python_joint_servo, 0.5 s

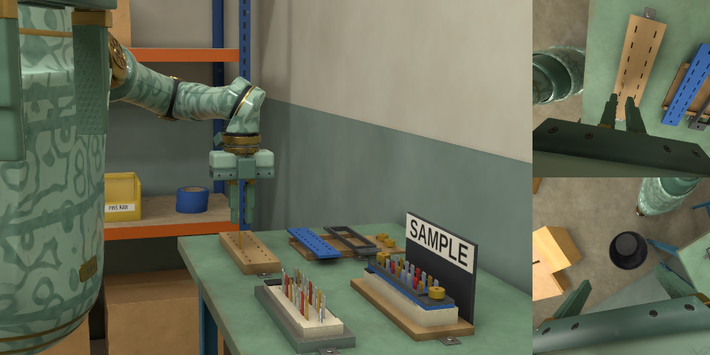R joints 19 136 -15 106 162 -94 29, 340 -482 337, 0 0 -100, 0 100 0, 110. L joints 29 75 -32 138 112 -115 26, 314 320 84, 0 0 -100, 92 40 0, 15. Torso joints 322. Base. Camera 528 -878 384, -14 97 -18, 99 14 1
right.servo_j([0.325, 2.371, -0.269, 1.852, 2.829, -1.646, 0.505])
right.gripper.move(0.110)
left.servo_j([0.499, 1.311, -0.553, 2.416, 1.947, -2.003, 0.451])
left.gripper.move(0.015)
torso.move(0.322)
base.move(0.000, 0.000, 0.000)

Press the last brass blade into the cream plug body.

right.servo_j([0.325, 2.372, -0.269, 1.853, 2.828, -1.645, 0.505])
left.servo_j([0.358, 1.335, -0.545, 2.381, 1.779, -1.853, 0.333])
